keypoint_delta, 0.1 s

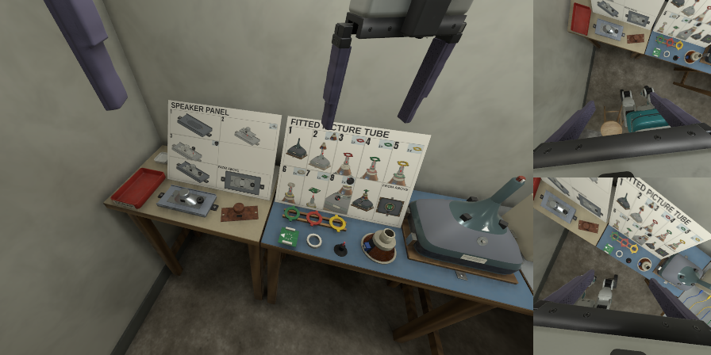R 168 182 327, 0 100 0, 99 0 15, 128. L -193 72 161, 0 100 0, 99 0 15, 128. Base. Head -9 45. Camera 617, 0 70 71, 100 0 0

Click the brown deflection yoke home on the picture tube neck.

R502500500499500501499501501 L501500502500501499500500499 B519500481
